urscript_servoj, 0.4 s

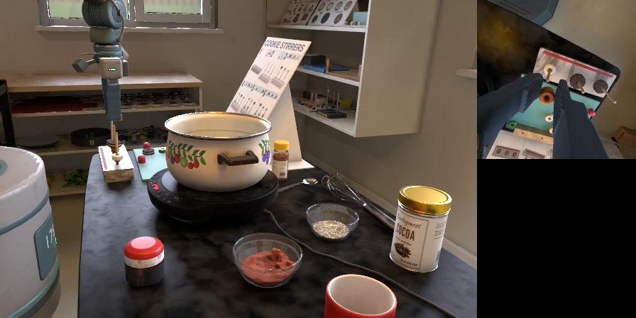R joints -53 21 123 3 33 44, 292 360 163, 0 4 -100, -12 99 4, 21. Torso joints 146. Base. Camera 284 -710 397, 29 90 -32, 95 -30 2
servoj([-0.9283, 0.3741, 2.1511, 0.0459, 0.5805, 0.7692])
rq_move(196)
set_torso([0.146])
set_base([0.000, 0.000, 0.0000])

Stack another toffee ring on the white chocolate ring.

servoj([-0.9312, 0.3928, 2.1684, 0.0514, 0.5455, 0.7666])
rq_move(209)
set_base([0.000, 0.000, 0.0006])
